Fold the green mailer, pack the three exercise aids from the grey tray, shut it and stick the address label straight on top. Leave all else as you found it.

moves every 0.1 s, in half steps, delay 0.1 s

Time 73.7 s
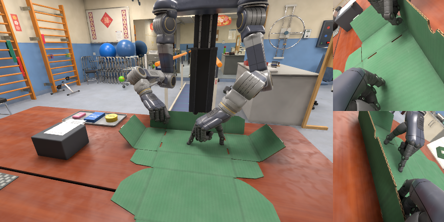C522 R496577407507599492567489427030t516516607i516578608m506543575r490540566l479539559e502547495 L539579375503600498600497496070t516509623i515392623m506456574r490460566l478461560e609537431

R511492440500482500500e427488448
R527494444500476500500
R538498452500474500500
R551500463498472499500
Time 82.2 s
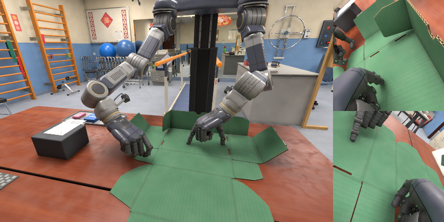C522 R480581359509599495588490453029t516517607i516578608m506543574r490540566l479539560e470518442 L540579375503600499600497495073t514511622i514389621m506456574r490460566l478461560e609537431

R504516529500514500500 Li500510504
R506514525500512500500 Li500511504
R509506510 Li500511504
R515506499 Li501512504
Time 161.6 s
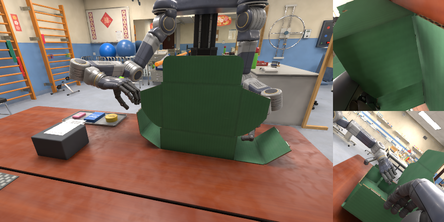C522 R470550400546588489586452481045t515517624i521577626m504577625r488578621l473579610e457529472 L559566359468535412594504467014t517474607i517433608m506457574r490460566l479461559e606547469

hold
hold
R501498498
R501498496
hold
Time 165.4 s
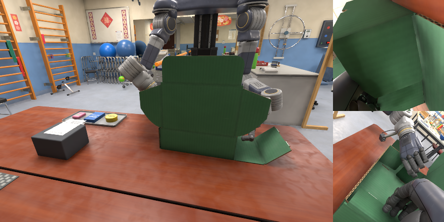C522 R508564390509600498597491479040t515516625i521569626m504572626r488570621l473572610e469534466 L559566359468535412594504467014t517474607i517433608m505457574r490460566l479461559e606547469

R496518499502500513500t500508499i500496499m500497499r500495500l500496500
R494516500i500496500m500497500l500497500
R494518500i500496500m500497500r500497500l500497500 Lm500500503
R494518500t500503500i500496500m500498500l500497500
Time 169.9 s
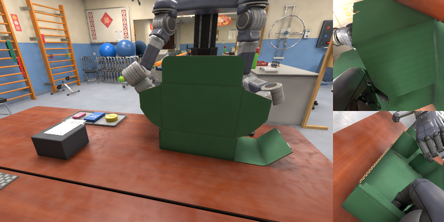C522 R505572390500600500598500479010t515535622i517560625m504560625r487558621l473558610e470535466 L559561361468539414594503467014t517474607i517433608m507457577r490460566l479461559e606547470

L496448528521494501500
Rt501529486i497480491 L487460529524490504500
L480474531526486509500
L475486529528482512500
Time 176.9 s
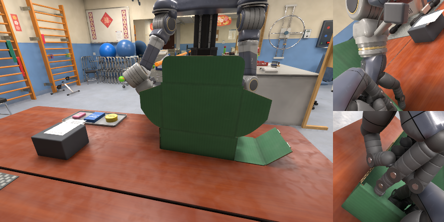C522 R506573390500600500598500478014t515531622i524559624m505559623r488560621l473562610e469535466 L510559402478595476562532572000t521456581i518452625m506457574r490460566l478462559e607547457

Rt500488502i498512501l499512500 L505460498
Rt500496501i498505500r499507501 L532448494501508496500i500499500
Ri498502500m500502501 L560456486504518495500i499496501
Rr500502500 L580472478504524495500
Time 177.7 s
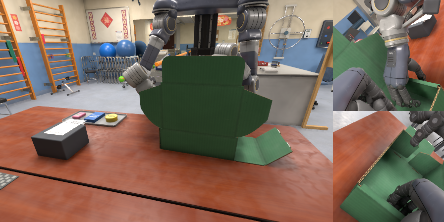C522 R506573390500600500598500479042t515518624i521575625m505575626r488576622l472578610e469535466 L531547395481597486577524559000t521457581i518454624m506457574r490460566l478462559e610547459

L562494482503518497500
L532496492501510496500
L509498499501504498500
hold
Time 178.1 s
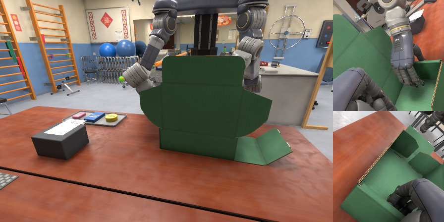C522 R506573389500600500598500479042t515518624i521575625m505575626r488576622l472578610e469535466 L544546391482598490585521549000t521456581i518453624m506457574r490460566l478462559e613546457

hold
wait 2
L502500501
R501500504 L504502501
hold
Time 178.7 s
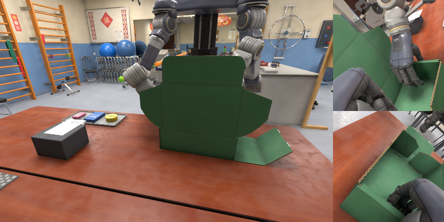C522 R506573389500600500598500479042t515518624i521575625m505575626r488576622l472578610e469535466 L544546391482598490585520548000t521456581i518453624m506457574r490460566l478462559e613546457

hold
hold
Lt500499502i499497501m500500501
Lt499501517i498482504m500499511r500501505l500500501
Lt497519537i500465504m499488532r499500523l500502515
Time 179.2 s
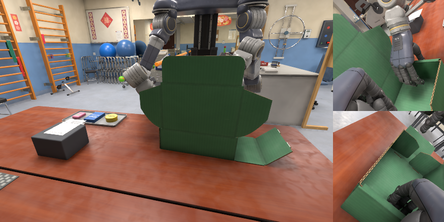C522 R506573390500600500598500479042t515518624i521575625m505575626r488576622l472578610e469535466 L545546391482598490585520548000t521456581i517452625m506457574r490460566l478462559e613546457

Lt496542539i503457501m498459546r497475549l498489539
Lt496551523i504464497m499446537r496439547l495456545
Li502479497m499458516r498441527l493438526
Lt499516498i502486496m500477501r500461504l496449502
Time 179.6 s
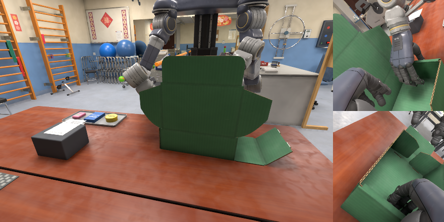C522 R506573390500600500598500479042t515518624i521575625m505575626r488576622l472578610e469535466 L545546391482598490585520548066t516494625i519408628m504420624r487434618l476448601e613546457

Lt500506498m500488499r501484498l500478494
Li501496499l500491495
hold
hold
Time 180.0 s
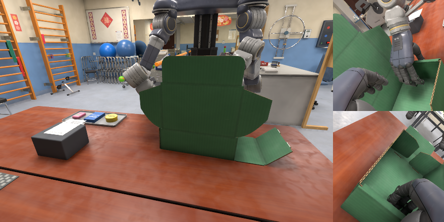C522 R506573390500600500598500479042t515518624i521575625m505575626r488576622l472578610e469535466 L545546391482598490585520548096t515512623i521394624m504394626r488394622l473400604e613546457

hold
R500514500 L525500490499510504500t500490502i500504501m500504500r500505500l500505502
R500530500 L553502476498522506500t500482502i500511501m500512500r500512500l500511505
R502532501 L574504465499528508500i500514501r500512500l500512504
R502524501 L584506460499532510500t499489500i500511500m500511500r500512500l500513502
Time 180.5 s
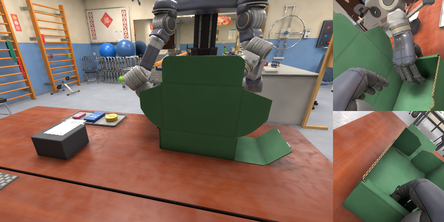C522 R506576390500600500598500479042t515518624i521575625m505575626r488576622l472578610e470535466 L550546388479597491588523541088t516503625i521400626m504399626r488400622l473406607e614546457

R501516503m499501500 L589506458498536512500t499489500i500511500m500512500r500512500l500512500
L588506457499536510500t500487500i500511500m500512500r500512500l500511500
Ri500502501 L586504456499536510500t500489500i500511500m500512500r500512500l500509500
R497514501m500503501 L586504456499536510500t500491500i500511500m500512500r500512500l500505500
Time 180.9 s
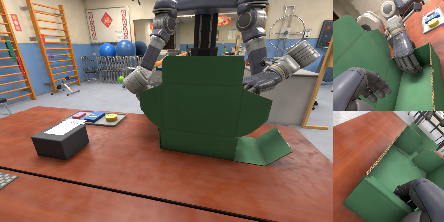C522 R507578390502600500598498479040t515518624i521574625m504574625r488576622l472578610e471536467 L569548379470595497594530516056t515487625i521417626m504415626r488416621l473423609e623542447

Ri500503501 L586504456499536510500t500496500i500511500m500512500r500511500l500503500
L586508456499536510500t501491498i500506499m500503499r500505500l500499500e546442430
Ri500504501m500503501 L581516459499534510500t500498500i500503500m500503500r500502500l500501500e539438431
L572528464499530508500t501492498i500505499m500503499r500501500e524438434
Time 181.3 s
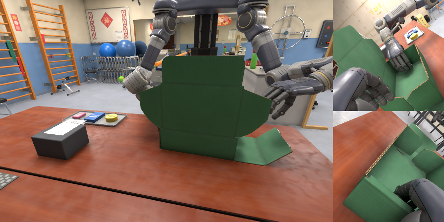C522 R506578389502600500598498479041t515518624i521574625m504574625r488576622l472578610e471536467 L588549369462592506592539489033t515477624i521430625m504428625r488429622l473428609e633531432

L544546478499518504500t500501500i500501500m500502500l500501500
Ri500504501m499503501 L515560493500506500500t500494499i500504500m500502500
Ri499505501m499504501 L502544501t499503501i500498500
L499516502
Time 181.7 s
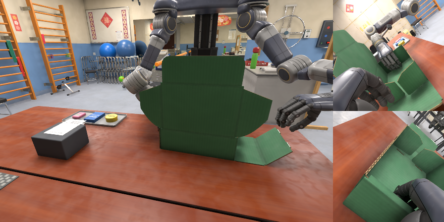C522 R506578389502600500598498479041t515518624i521574625m504575625r488576622l472578610e471535467 L598558364458590511587543476026t515473623i521433625m504430625r488430622l473428609e635523422

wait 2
Ri500505501
Rm500503501 Lm500499500
Rm500503502
Ri500506501 L498498499
hold
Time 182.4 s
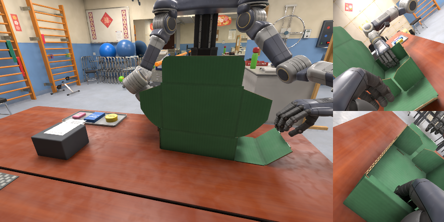C522 R506578389502600500598498479042t515518624i521574625m504575625r488576622l472578610e471535467 L598560364459591511587542476030t515475624i521431625m504430625r488430622l473428609e635523423

Rm500504502
hold
Ri499506501
L496508501t500495500i500503500m500505500r500505500l500505500
Ri499507501 L489526502
L483540505t500495500i500503500m500505500r500505500l500505500
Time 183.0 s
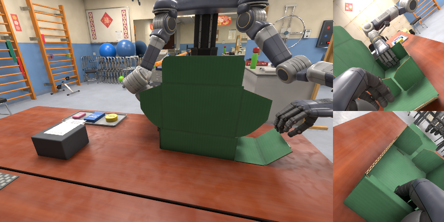C522 R506578389502600499598498479042t515518624i521575625m504576625r488576622l472578610e471535467 L598561364459591511587542476025t515473624i521432625m504433625r488433622l472431609e635523422

L483544507t500496500i500503500m500505500r500505500l500505500
Rm501503501 L485536505t500496500i500503500m500505500r500505500l500505500
Lt500496500i500503500m500505500r500505500l500506500
Ri499504501 L498502499t500496500i500503500m500505500r500505500l500506500
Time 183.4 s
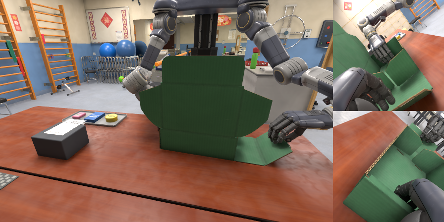C522 R506578389502600500598498479043t515518624i521577626m504575625r488576622l472578610e471535467 L594570365459590512587543476015t515468624i521436625m504439625r488439622l472438609e632525423

Ri499503501 Lt500496500i500504500m500505500r500505500l500506500
Rm500503501 Lt500495500m500505500r500505500l500506500
Lt500495500i500504500m500505500r500505500
Ri500503500 Lt500495500i500504501m500505500r500505500
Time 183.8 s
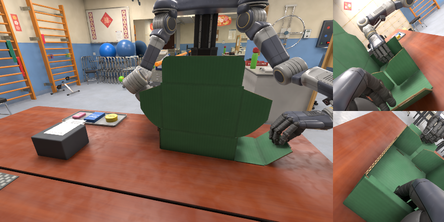C522 R506578389502600500598498479043t515518624i521577626m505576626r488576622l472578610e471535467 L594570365459591511587542476005t515463625i521440625m504445626r488445622l472445610e632525423

Rm499502501 L499500502t500500499i500504500m500500499
Ri500502500 Lt500500499i500505500r500500499
Li500506500r500500499
Lt500498500i500503500r500501500l500502500
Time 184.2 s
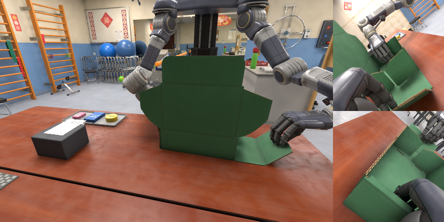C522 R506578389502600500598498479043t515518624i521577626m504576625r488576622l472578610e471535467 L594570365459591511587543476003t515464625i521445626m504446625r488447622l472447609e632525423

Ri500502500m499502501 Lt502486496i500505497m500503499r500501500
Ri500501500 Lt503473489i499511494m500507497r500503499
L493488502t505465482i499516491m500509496r501505498
L483464505t504468483r501506497
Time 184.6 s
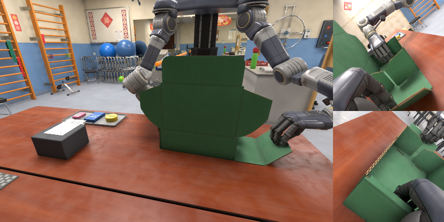C522 R507578389502600500598498479043t515518624i521576625m504576625r488576622l472578610e471536467 L594569365459590511587543476000t515460624i520447625m504446625r487447622l472449609e632525423

L474446508i500517492m501510496
L465442509m501510495r501507497l501502499e502508511
Ri501500501 L456444510t505469484
L451446512501498498500l502504499
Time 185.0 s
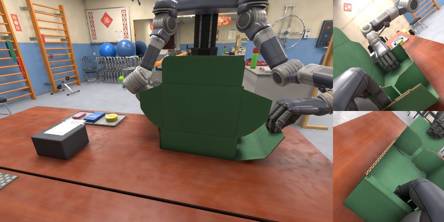C522 R507578389502600500598498479043t515518624i520576625m504575625r488576622l472578610e471536467 L588558366460591511587542475000t514460624i517448624m503447625r487447622l471447610e632527425

L444454514498498493500
Rm499502501 L441464515494498481500
L441474515492498469500
L442482513493498466500
